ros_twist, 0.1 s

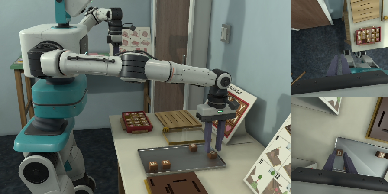R 631 -264 44, 0 0 -100, -97 -24 0, 33. L 260 260 218, 0 0 -100, 16 -99 0, 14. Base. Camera 335 -1200 562, 5 94 -33, 100 -5 2

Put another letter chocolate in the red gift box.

right_twist: {linear: {x: -0.002, y: -0.005, z: -0.042}, angular: {x: 0.00, y: 0.00, z: 0.00}}
right_gripper: {position: 0.033}
left_twist: {linear: {x: 0.000, y: 0.000, z: 0.000}, angular: {x: 0.00, y: 0.00, z: 0.00}}
left_gripper: {position: 0.014}
cmd_vel: {linear: {x: 0.000, y: 0.000}, angular: {z: 0.00}}
